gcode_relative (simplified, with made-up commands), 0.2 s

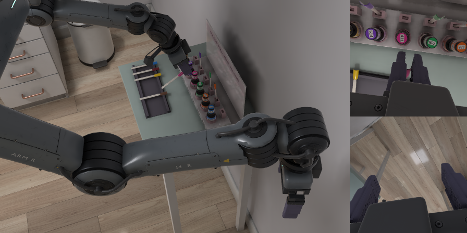R 640 -178 356, 0 0 -100, 0 -100 0, 94. L 387 384 134, 30 12 -95, 34 -94 -1, 12. Base. Camera 492 -605 1162, -10 60 -79, 100 7 -7

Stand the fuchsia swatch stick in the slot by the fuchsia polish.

T2 G91 G1 X19.4 Y10.6 Z24.2 A2.9 B-7.8 C0.1 S8.9
